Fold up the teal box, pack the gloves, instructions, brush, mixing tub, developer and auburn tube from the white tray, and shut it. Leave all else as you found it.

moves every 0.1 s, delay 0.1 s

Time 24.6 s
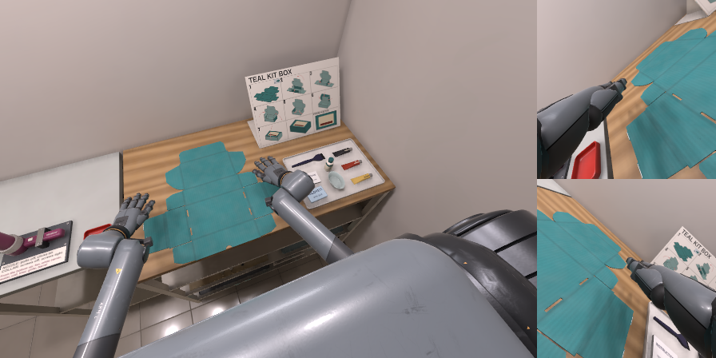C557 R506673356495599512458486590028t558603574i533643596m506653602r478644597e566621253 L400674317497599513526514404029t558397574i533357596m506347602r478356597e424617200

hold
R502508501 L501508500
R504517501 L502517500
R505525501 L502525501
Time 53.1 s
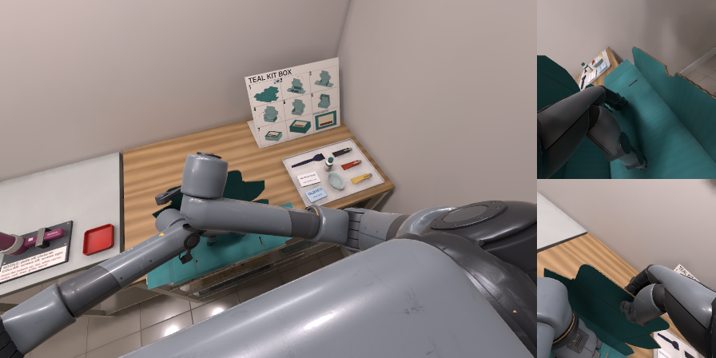C557 R461628329498600502467498594000t518546619i525560624m506560623r486560621e551615291 L464687312502600502407502463096t518508622i529395624m506393625r482393621e396599238

R502505490502500500500t503516493i499485495m500494498r500499500 L497499497m500508501
R501506493501500500500 L497491497498499503500t501496501i500503501m500511501r500504500
R500506496 L495486498498495502500t499500501m500509500r500503500
L491486497499490501500t499500501i500499499m500502499r500504500
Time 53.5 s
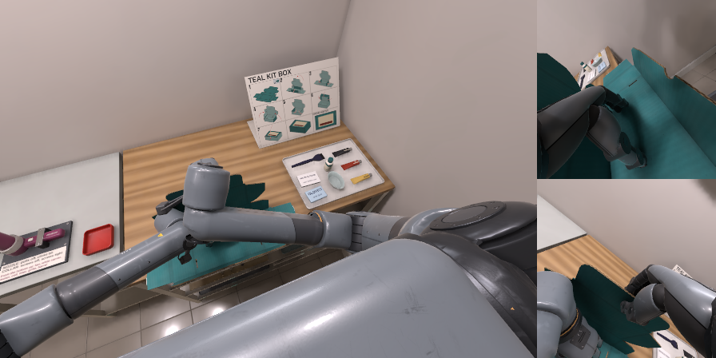C557 R461628326497600506467494594000t518546620i525559624m506560623r486560621e553616289 L464685310500600501407500462089t518506623i528400625m506401626r482396621e395598237

L488491495499486501500i500499499m500498499r500503500
L486495494499483501500t499498500i500500499m500498499
L485497494499482501500i500501499r500503500
L485499494499482501500t499497500i500499499m500502500r500504500
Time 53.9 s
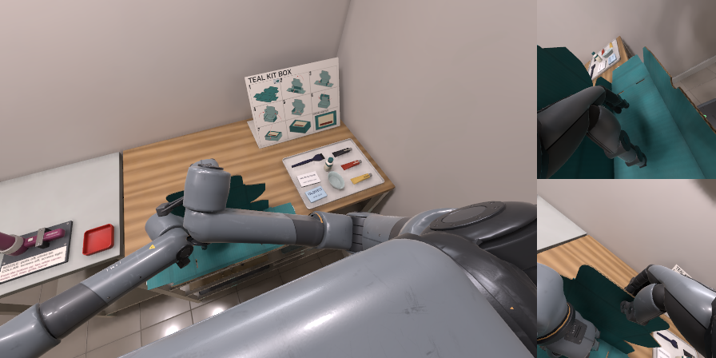C557 R462628325497600506467494594000t518546620i525559624m506560624r486560621e553616289 L459681308498600499417498444087t517506624i528403626m506402625r483400621e393599229

L485499494499482501500i500498498
L485499494499482501500t500496500m500504500r500504500
L485499494499482501500
L485500494499482501500t500496500i500502499m500504500r500504500
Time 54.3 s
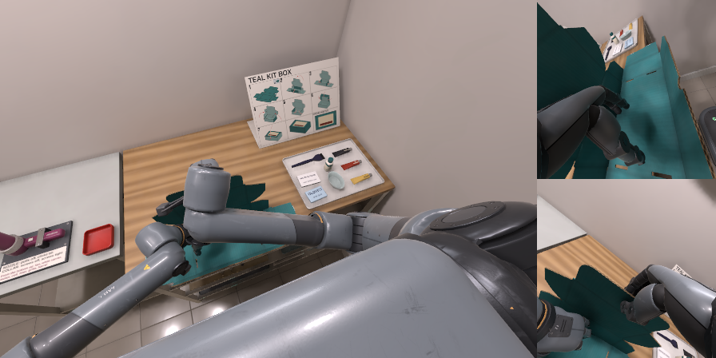C557 R462628325497600506467494594000t518546620i525559624m506560624r486560621e553616289 L453680306498600496436496424081t517502624i528404626m506404625r483404621e395602217

L485499494499482500500i500505500
L484499494499482500500t500496500i500505500m500504500r500505500
L481500494500482500500i500505500
L479500494500482499500t500495500i500502500r500505500
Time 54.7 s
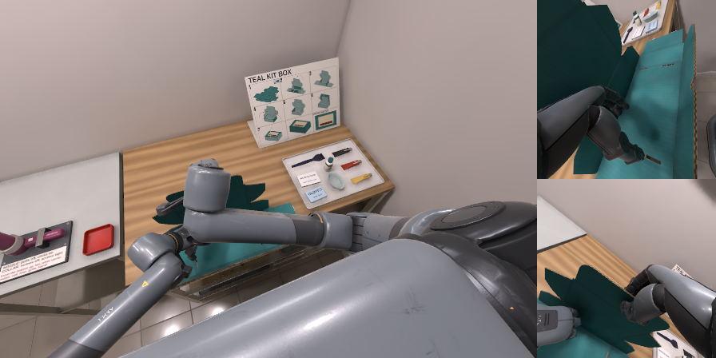C557 R462628325497600506467494594000t518546620i525559624m506560624r486560621e553616289 L446680303499600494459494409074t517498624i528407625m506409625r483409621e400605206

L478499493500483498500t501483500i499509501m500505500
L476499493501484497500t500496500i500505500r500504500
L475500493502486496500t500498500i500504500m500505500r500504500
L474501494503488495500t499501500i500503500m500505500r500505500
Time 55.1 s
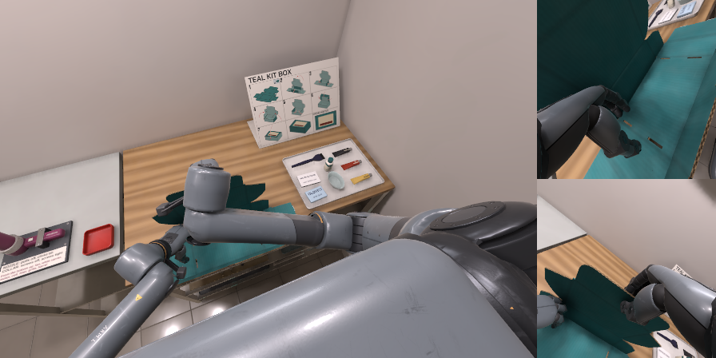C557 R462628325497600506467494594000t518546620i525559624m506560624r486560621e553616289 L436679300503600495485495401056t517487624i527415625m506414625r484414621e404606196

Rt504517492i499485494 L473501495503490494500t500499500i500501500m500501500
L473501495504492493500t500490499i500505500m500502500r500504500
L472501494505493493500t500499500i500501500m500502500r500502500
L471501494505494493500t500496500i500504500m500505500r500505500
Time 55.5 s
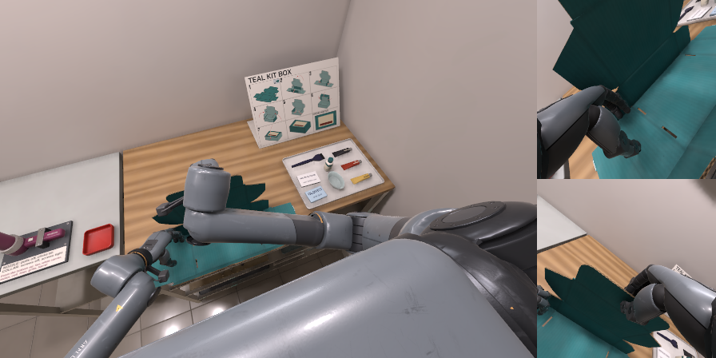C557 R462628325497600506467494594000t518546620i525559624m506560624r486560621e553616289 L425679297513599501501501400053t517486624i527417625m506417625r484419621e404602189

L471502495505495492500t500498500i500505500m500505500r500505500
L473502497505496492500m500505500r500505500
L475502502506500493500t500496500i499506500m500505500r500504500
L479503509508505494500i499506500m500505500r500505500
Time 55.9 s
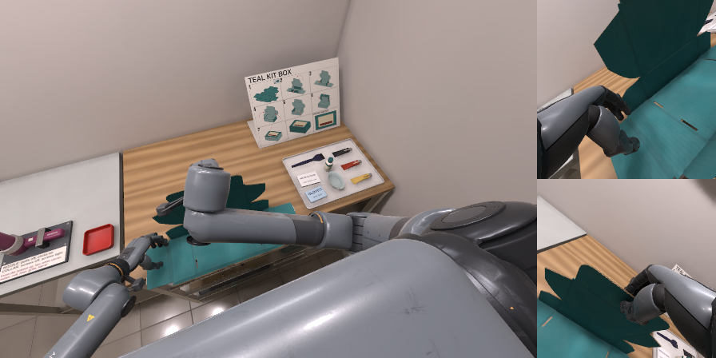C557 R462628325497600506467494594000t518546620i525559624m506560624r486560621e553616289 L414680295524597510509508401043t517482624i526423625m506422625r485424621e399596187

L484504515509510496500t500497500m500505500
L488504518509513498500t500495499i500504499m500502499r500503500
L489503519509514499500t500499500i500502500m500501500e469470556
L490503519509514499500t500498500i500503500m500501500r500502500e480479554
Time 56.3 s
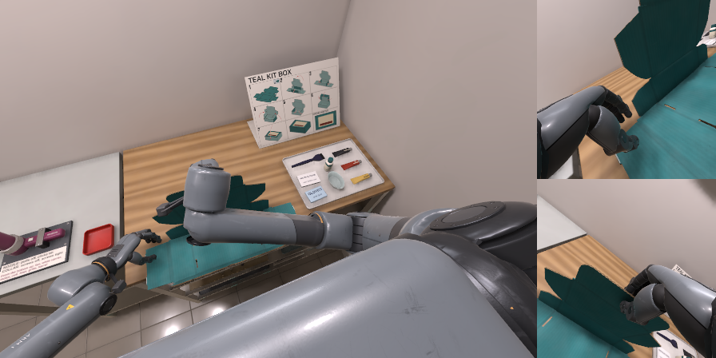C557 R462628325497600506467494594000t518546620i525559624m506560624r486560621e553616289 L408681301532593519497521402033t517478623i526429625m506428624r485429621e384584202

L496503518507514499500t501489498i499508499m500504500e491491546
L502504517506513499500t500498500i500501500m500503500e499501535
L512505514504509499500t500490498i500505498m500503499
L520505510502504500500t499504501i500496500m500500501
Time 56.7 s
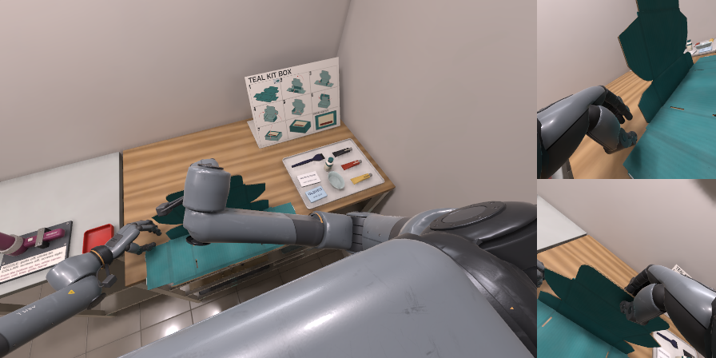C557 R462627325497600506467494594000t518546620i525559624m506560624r486560621e553616289 L405682310537590523477533408022t518471622i525435624m506431624r485431621e379579221

L520504504
L517502497500500501500
L512499488501499502500
L510498481501499503500m500500499
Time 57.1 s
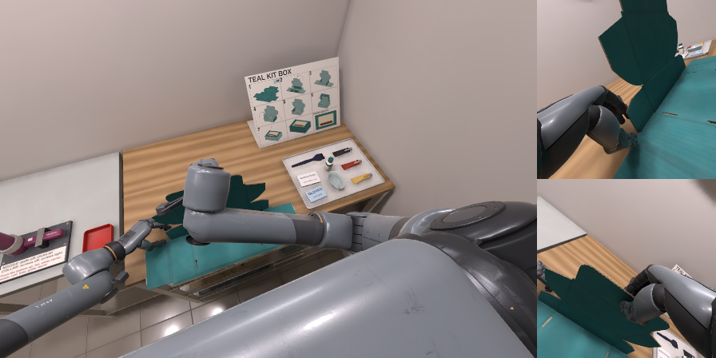C557 R462627325497600506467494594000t518546620i525559624m506560624r486560621e553616289 L414683312537590523474534410027t517474623i526431624m506431625r485431621e381583221

Rt503517491r500500501 L512496478501499504500
L517496479501500505500
L521496483501501507500i500501500
Rr500497499 L524495487502502510500i500502500
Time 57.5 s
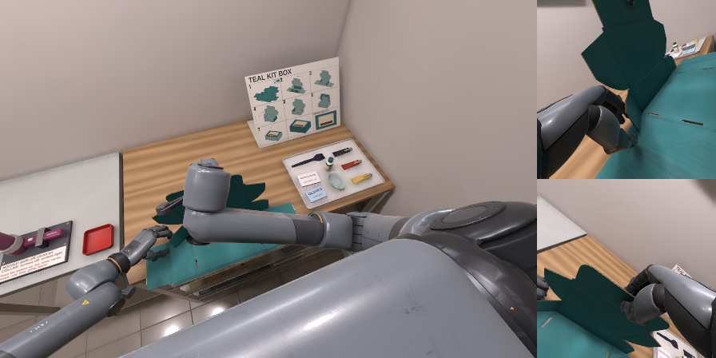C557 R462627325497600506467494594000t518546620i525559624m506560624r486561622e553616289 L419681303532592525473534410028t516475623i526430624m506431624r485431621e383584208

L524495491501505513500
L524496494500508515500
L524498499500510514500
L524500502500512512500i500500501
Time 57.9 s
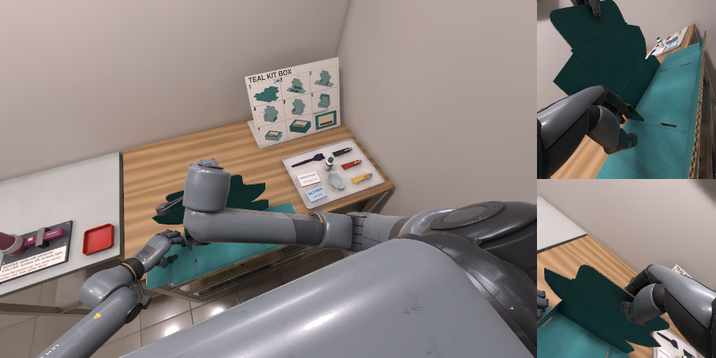C557 R462627325497600506467494594000t518546620i525559624m506560624r486560622e553616289 L429679298516596524461529413027t516475623i525432624m506431624r485431621e392593194

L525502506499514511500
L525504509498513510500i500499500
L521505511498511508500
L517505512499508505500m500499501
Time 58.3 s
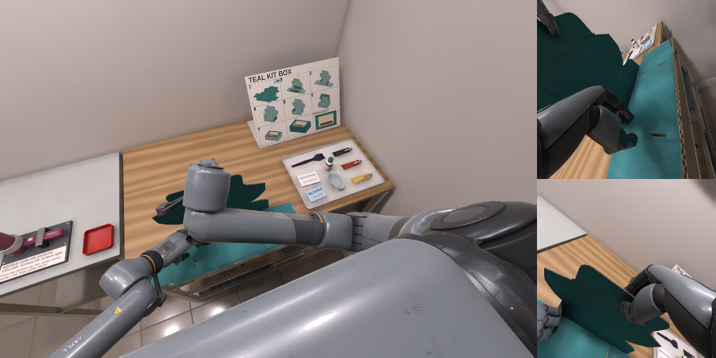C557 R462627325497600506467494594000t518546620i525559624m506560624r486560622e553616289 L440680300503598521440519422027t516475623i525432625m506431624r485431621e394597199

L509503509499504502500
Lr500499500
L500500500500500500500m500501500
hold
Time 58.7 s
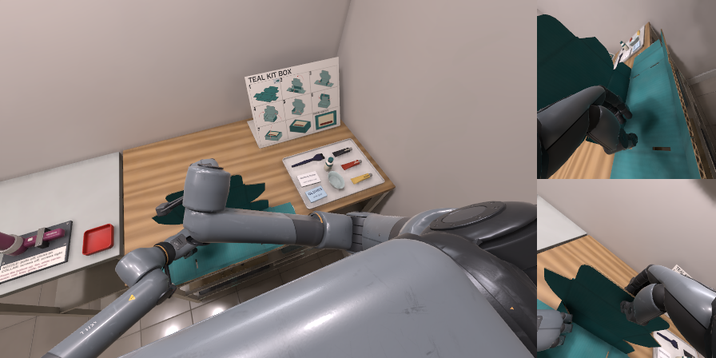C557 R461627325497600506467494594000t518546620i525559624m506560624r486560622e553616289 L444681303500598520434515427028t516475623i526431625m506430625r485431621e394599204

Lr500499500
hold
Lr500498500
L498501501
hold
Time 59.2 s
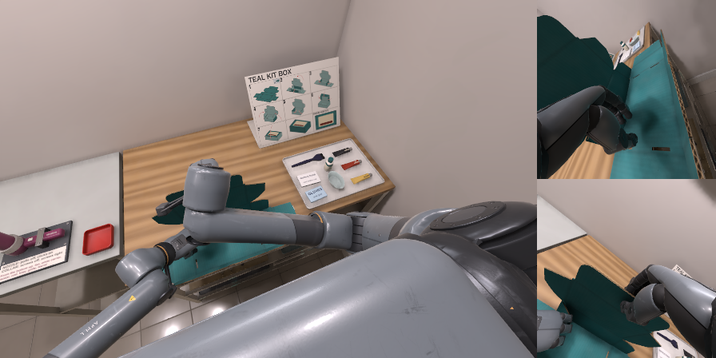C557 R462627325497600506467494594000t518546620i525559624m506560624r486560622e553616289 L445681303500598520434515427028t516475623i526431625m506431625r485431621e394599204

hold
L499501501
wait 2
Lr500500501
L500497497t500501500i500499500m500499500
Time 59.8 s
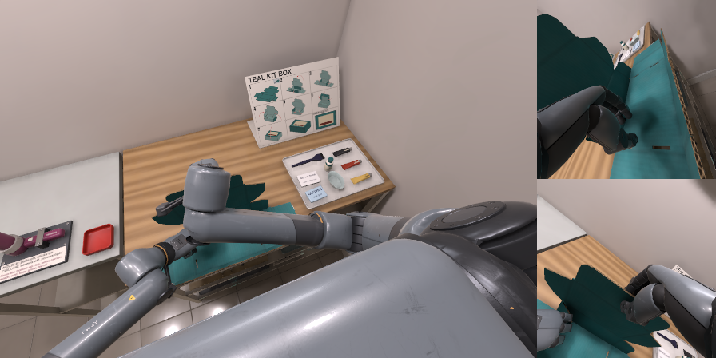C557 R462627325497600506467494594000t518546620i525559624m506560624r486560622e553616289 L444681303500598520434515427028t516475623i526431625m506431625r485430621e394599204

L501490491
L500482485500499500500t500502500i500498500m500498500r500498500
L498474483500496500500r500497499
L496472483501493499500t500503500i500498500m500497500r500497499
